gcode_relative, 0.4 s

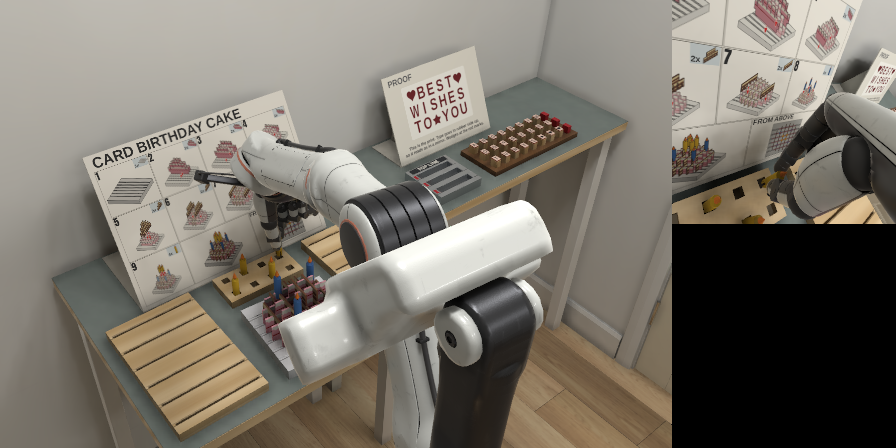R 715 -168 74, 0 1 -100, 67 -74 -1, 0, tips 21 50 176, 23 80 178, 9 61 96, -14 57 85, -30 58 77. Base. Camera -234 387 973, 63 -46 -62, -59 -81 0

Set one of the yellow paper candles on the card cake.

G91 G1 X-48.2 Y14.0 Z64.0 A-0.1 B-0.2 C-0.6 S0.5
M100 (middle) 0.1 0.1 -3.7
M100 (ring) -0.9 0.2 -2.4
M100 (little) -0.4 0.9 -3.0
